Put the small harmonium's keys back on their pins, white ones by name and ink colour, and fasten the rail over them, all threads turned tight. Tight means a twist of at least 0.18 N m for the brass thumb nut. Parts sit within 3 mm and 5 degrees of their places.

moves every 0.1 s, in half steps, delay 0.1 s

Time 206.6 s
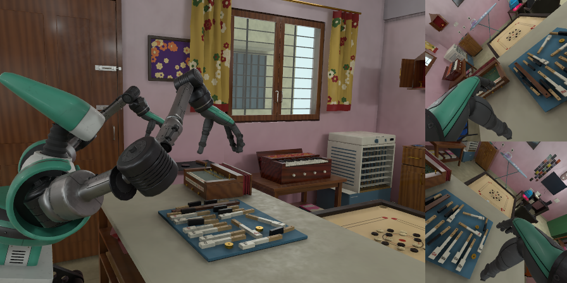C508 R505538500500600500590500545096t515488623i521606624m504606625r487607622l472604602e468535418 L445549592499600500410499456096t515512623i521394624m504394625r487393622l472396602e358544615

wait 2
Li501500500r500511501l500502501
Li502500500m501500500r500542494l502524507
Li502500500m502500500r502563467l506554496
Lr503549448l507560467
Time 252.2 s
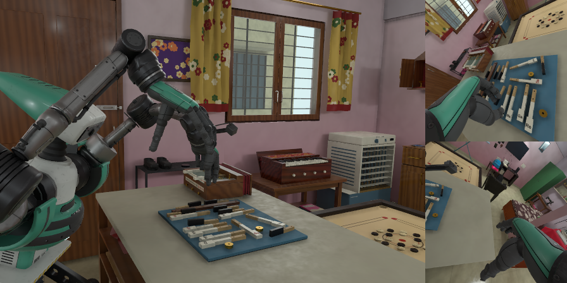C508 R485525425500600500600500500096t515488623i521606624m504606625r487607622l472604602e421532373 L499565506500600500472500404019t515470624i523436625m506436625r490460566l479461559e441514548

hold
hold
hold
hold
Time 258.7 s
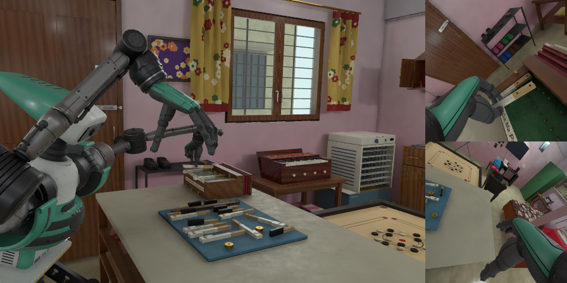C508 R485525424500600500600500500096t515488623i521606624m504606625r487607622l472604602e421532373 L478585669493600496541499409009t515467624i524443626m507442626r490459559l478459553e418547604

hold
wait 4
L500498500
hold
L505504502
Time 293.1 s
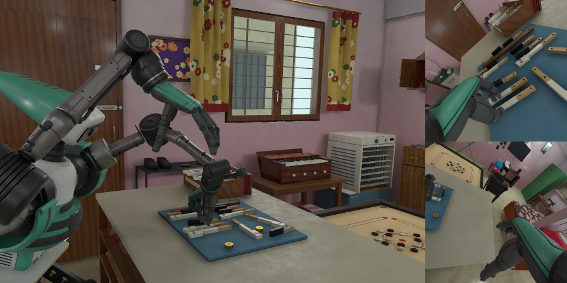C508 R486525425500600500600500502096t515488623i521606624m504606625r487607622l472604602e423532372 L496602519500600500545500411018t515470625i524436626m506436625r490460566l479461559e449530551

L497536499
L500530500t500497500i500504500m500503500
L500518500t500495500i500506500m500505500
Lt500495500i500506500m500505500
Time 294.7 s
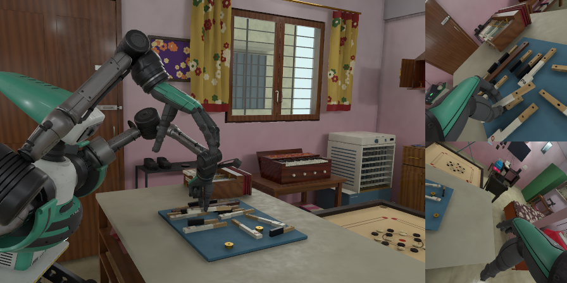C508 R486525425500600500600500502096t515488623i521606624m504606625r487607622l472604602e423532372 L494596546499600499525500403008t515466625i524442626m507442625r490459560l479459554e438526573

L488476625502518504500e436500579
L490478624502516504500e438520580
L490480624501512502500e441542581
L489482627501508502500e440550575
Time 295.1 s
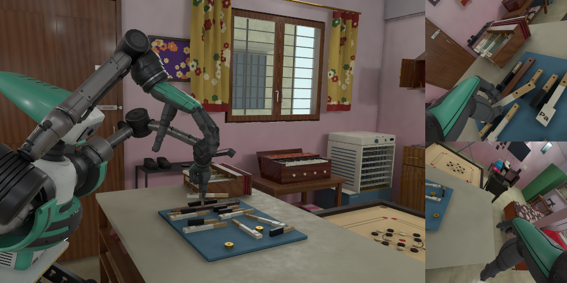C508 R486525425500600500600500502096t515488623i521606624m504606625r487607622l472604602e423532372 L492592569497600499513499401008t515466625i524442626m507442625r490459559l479459553e427527586

L489484627501506502500e446554563
L491482626e451548550
L491484626501498502500e459548539
L489486627502494504500
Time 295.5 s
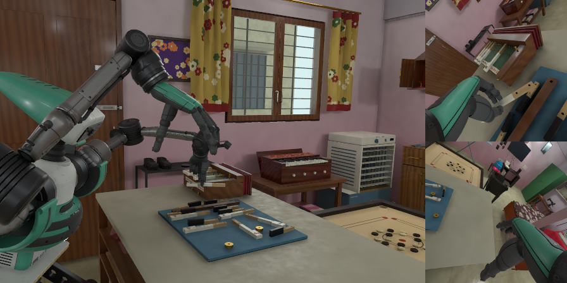C508 R486525425500600500600500502096t515488623i521606624m504606625r487607622l472604602e423532372 L489588599496600498510499401008t515466625i524442626m507442625r490459559l479459553e413540602

L489490627502492504500
L491488626503488501500
L491490626503484501500
L491490626501482502500
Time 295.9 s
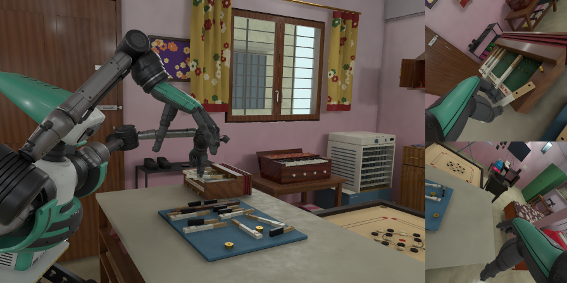C508 R486525425500600500600500502096t515488623i521606624m504606625r487607622l472604602e423532372 L487586622494600498516499401008t515466625i524442626m507442625r490459559l479459553e410544605

L491494626501480502500
L491496621502476499500t502492498
L493498607502476499500
L495500588503478501500
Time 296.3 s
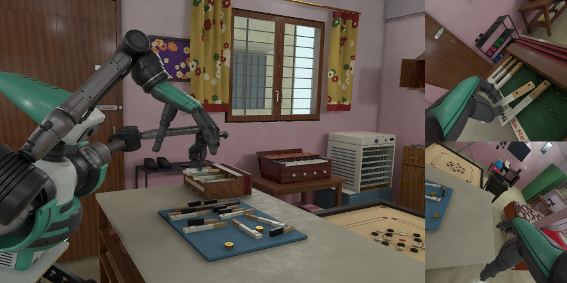C508 R486525425500600500600500502096t515488623i521606624m504606625r487607622l472604602e423532372 L485585648493600497531499405008t515466625i524442626m507442625r490459559l479459553e412545604

L499506563503484501500
L501508539502490499500
L500506520502494499500
L501500506
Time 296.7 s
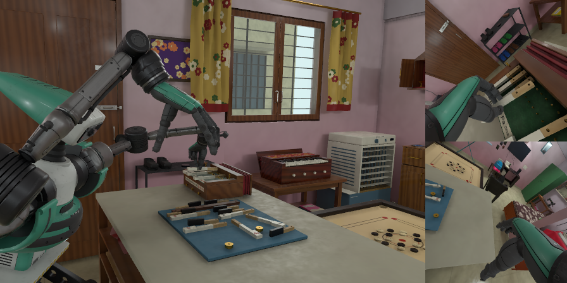C508 R486525425500600500600500502096t515488623i521606624m504606625r487607622l472604602e423532372 L484586660492600496540500409008t516466625i524442626m507442625r490459559l479459553e421545600

hold
hold
hold
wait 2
L503502501
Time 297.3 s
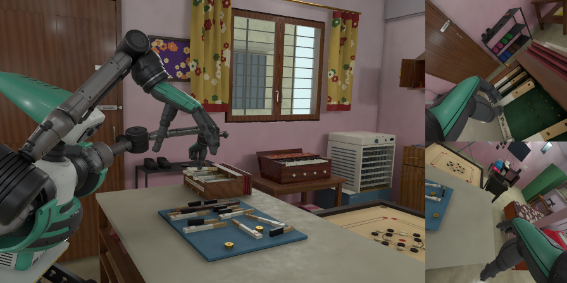C508 R486525425500600500600500502096t515488623i521606624m504606625r487607622l472604602e423532372 L484587660492600497541500409008t516466625i524442626m507442625r490459559l479459553e422546599

L505504502
L508506503500498500500
L507506501
L503504501
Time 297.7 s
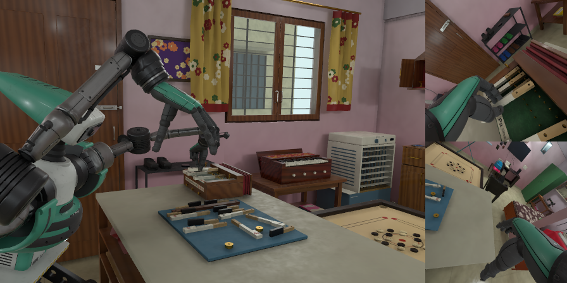C508 R486525425500600500600500502096t515488623i521606624m504606625r487607622l472604602e423532372 L485588661492600497542500409008t516466625i524442626m507442625r490459559l479459553e424546598

L501504502
L499504503
L498504501
L500504500502498499500
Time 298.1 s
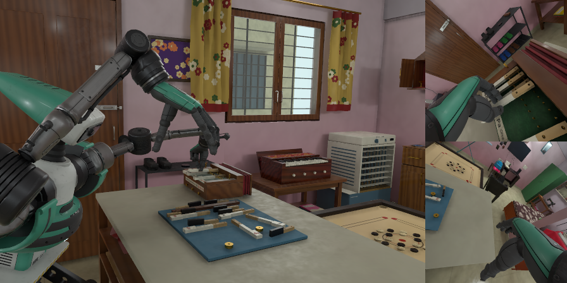C508 R486525425500600500600500502096t515488623i521606624m504606625r487607622l472604602e423532372 L486589661493600497542500409008t516466625i524442626m507442625r490459559l479459553e425547598

L500504500502496499500
L501504497500496500500
L502504495500496500500
L500504496
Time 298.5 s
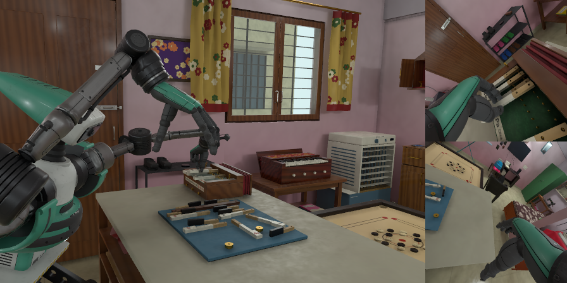C508 R486525425500600500600500502096t515488623i521606624m504606625r487607622l472604602e423532372 L486590661493600497544501410008t516466625i524442626m507442625r490459559l479459553e425547597

L499504498
hold
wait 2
L500500500
hold
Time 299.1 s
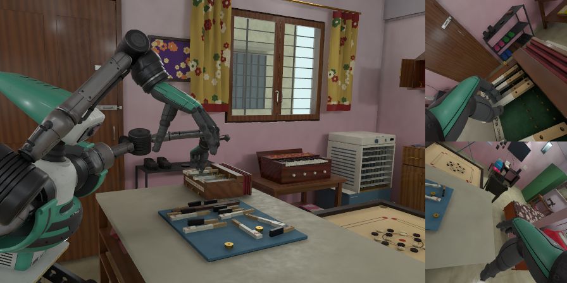C508 R486525425500600500600500502096t515488623i521606624m504606625r487607622l472604602e423532372 L486591660493600497545501411008t516466625i524442626m507442625r490459559l479459553e425547598

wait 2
L500492500498502501500
L498484501496506502500i500504500
L496484502497506504500
L494488505497504504500
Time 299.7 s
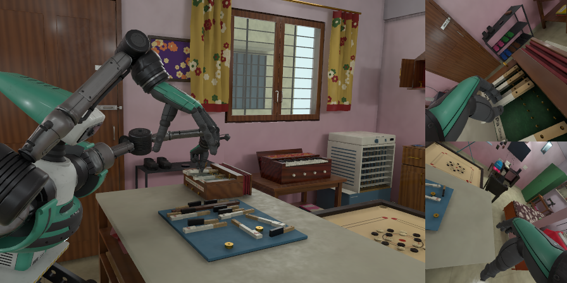C508 R486525425500600500600500502096t515488623i521606624m504606625r487607622l472604602e423532372 L486589660492600496543500410008t516466625i524442626m507442625r490459559l479459553e426547597

L495492503
L496496500500502500500
hold
hold
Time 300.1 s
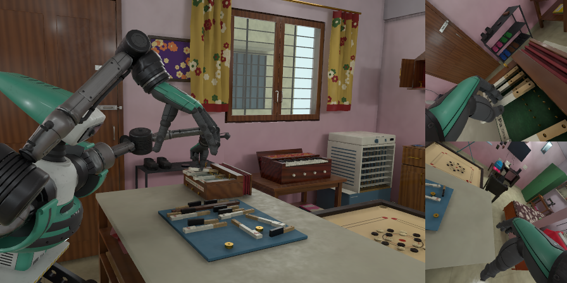C508 R486525425500600500600500502096t515488623i521606624m504606625r487607622l472604602e423532372 L485588661491599495540500409008t517466625i525442627m507442625r490459559l479459553e425546597

Li498505498
hold
hold
L496498500504500498500
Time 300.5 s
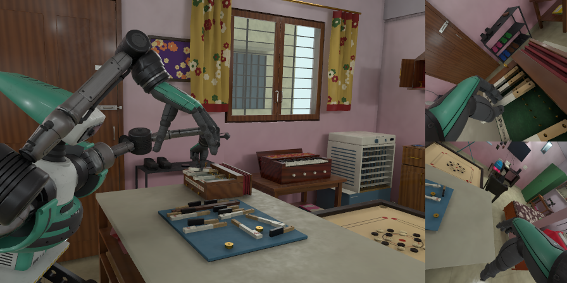C508 R486525425500600500600500502096t515488623i521606624m504606625r487607622l472604602e423532372 L485588661491599495540500409008t517466625i524442626m507442625r490459559l479459553e425546597

L496498500506500495500
L495498498508502494500t498492497m499503499
L496498497507502492500
L496498497507502492500
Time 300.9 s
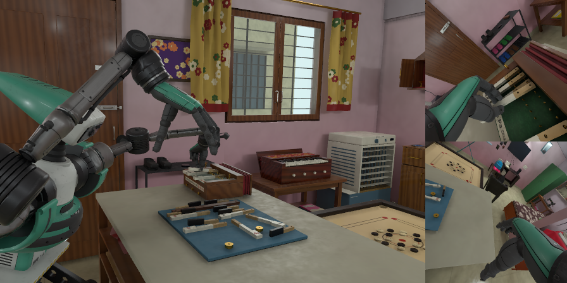C508 R486525425500600500600500502096t515488623i521606624m504606625r487607622l472604602e423532372 L485588661493600499540502408008t517466625i524442626m507442625r490459559l479459553e422546600

L496498497506502495500
hold
L497502499
L498504501
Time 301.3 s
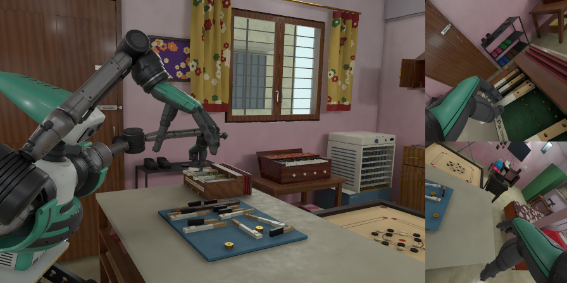C508 R486525425500600500600500502096t515488623i521606624m504606625r487607622l472604602e423532372 L485588661497600503538504408008t517465624i524442626m506442625r490459559l479459553e417547602

L496504502
L498504501500498500500t498492498
L499504498
L500506496500496500500
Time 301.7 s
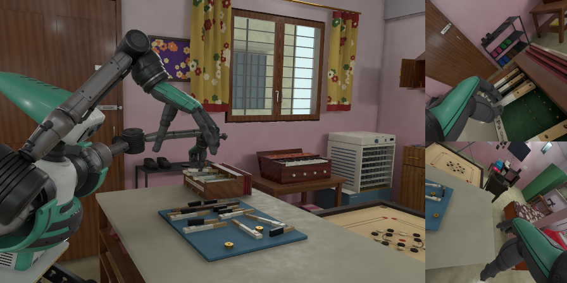C508 R486525425500600500600500502096t515488623i521606624m504606625r487607622l472604602e423532372 L485589661497600503539504408008t516465624i524442626m506442625r490459559l479459553e417547602

L500506496
L501506497
L500504500
hold
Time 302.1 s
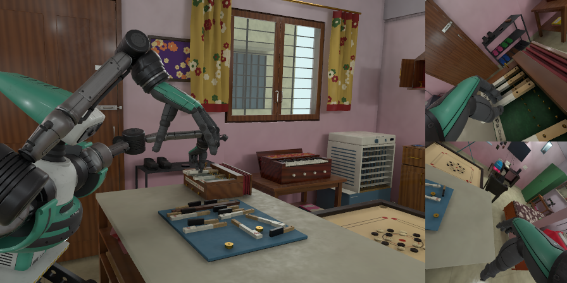C508 R486525425500600500600500502096t515488623i521606624m504606625r487607622l472604602e423532372 L485590660497600503541504409008t516465625i524442626m506442625r490459559l479459553e418548602

L500500500
hold
hold
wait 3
L499500498501498502500
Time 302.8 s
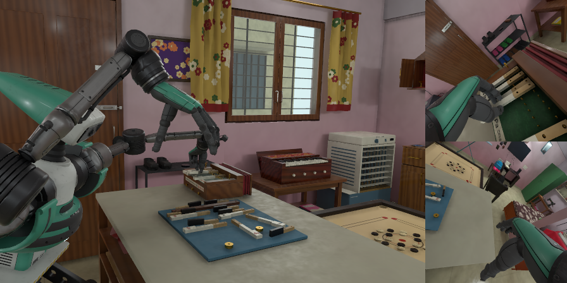C508 R486525425500600500600500502096t515488623i521606624m504606625r487607622l472604602e423532372 L485591660497600503541504409008t516465625i524442626m506442625r490459559l479459553e418548602

L501500497t498494499i500504499m500502500
L502500499500498504500t499498500i500501500m500501500
L502498499t500501500i500499500m500499500
Li499499500
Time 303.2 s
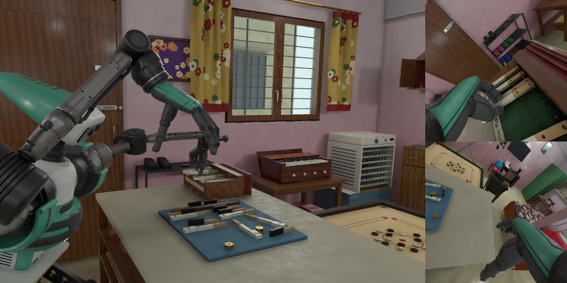C508 R486525425500600500600500502096t515488623i521606624m504606625r487607622l472604602e423532372 L485591660494600504542506409010t516466625i524441627m506441626r490459559l479459553e419548601

Lt500502499i500498499m500498499
L498500501t500502500i500498500m500497500
Lt500504500i500494500m500496500r500500501l500500501
Lt500502500i500496500r500501503l500502503
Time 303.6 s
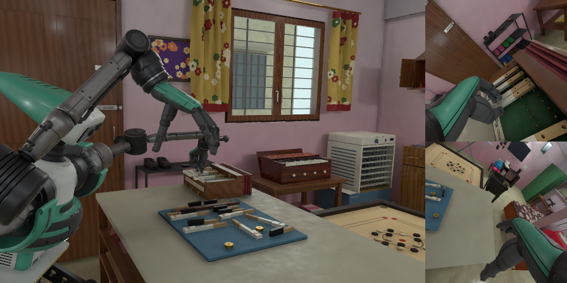C508 R486525425500600500600500502096t515488623i521606624m504606625r487607622l472604602e423532372 L485591660494600503542506409014t516468625i524439626m506438625r490459559l479459553e420548601

L501494497i500498499r500502503l500501504
L500484487500502500500r500501503l500501504
L500474471500508500500r500500502
L500476445500514500500r500500502
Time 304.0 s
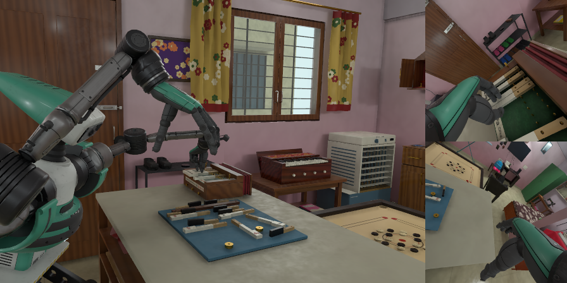C508 R486525425500600500600500502096t515488623i521606624m504606625r487607622l472604602e423532372 L486588657494600504540506408018t516470624i524436625m506436626r490460563l478461558e418547602

L502484415500520500500r500500502l501500501
L504494392497526499500
L506502378497526499500r500499501e465504514
L506506371497522499500
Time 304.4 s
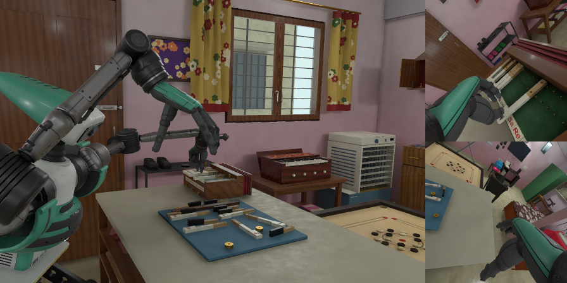C508 R486525425500600500600500502096t515488623i521606624m504606625r487607622l472604602e423532372 L486586640496600504526505404018t516470624i524436625m506436626r490460565l479461559e411548605

L505508369497518499500
L505510369497516499500
L507510369497512499500e519484489
L507514369496508502500
